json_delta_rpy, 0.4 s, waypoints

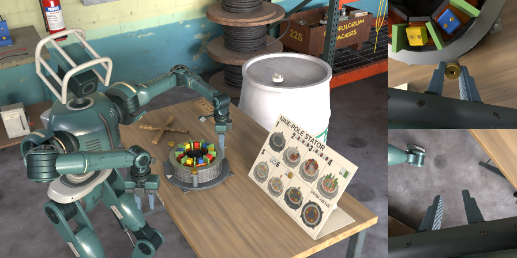R 387 -107 148, 0 1 -100, 90 44 0, 34. L 391 423 94, 1 0 -100, -42 91 -1, 24. Base. Camera 1156 -909 1130, -48 70 -53, 84 54 -5

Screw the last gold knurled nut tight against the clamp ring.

{"right": {"position": {"x": -0.1, "y": 0.2, "z": 0.1}}, "left": {"position": {"x": -0.1, "y": -0.1, "z": 0.1}, "rotation": {"roll": 0.0, "pitch": 0.0, "yaw": -0.5}, "grip": 0.32}}
